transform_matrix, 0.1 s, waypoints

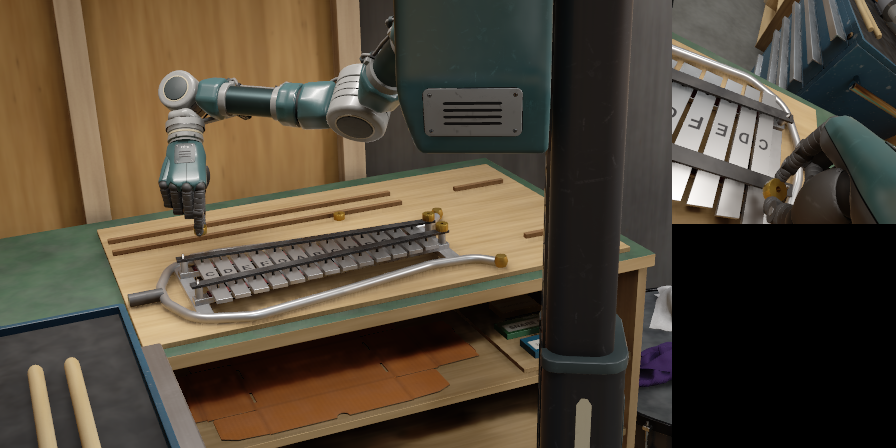R 504 -346 99, 0 1 -100, -21 98 1, 7, tips 16 31 124, 16 61 126, 6 45 62, -10 43 56, -22 42 51. Base. Camera -10 1125 692, 18 -91 -37, -98 -17 -5
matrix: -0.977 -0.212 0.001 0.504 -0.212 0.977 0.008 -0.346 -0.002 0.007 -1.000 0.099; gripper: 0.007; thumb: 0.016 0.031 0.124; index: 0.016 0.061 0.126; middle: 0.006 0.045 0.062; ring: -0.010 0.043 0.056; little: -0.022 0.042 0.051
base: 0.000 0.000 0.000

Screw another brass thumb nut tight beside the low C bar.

matrix: -0.982 -0.187 0.004 0.519 -0.186 0.982 0.010 -0.328 -0.006 0.009 -1.000 0.096; gripper: 0.000; thumb: 0.017 0.044 0.119; index: 0.018 0.048 0.121; little: -0.021 0.042 0.051
base: 0.000 0.000 -0.001
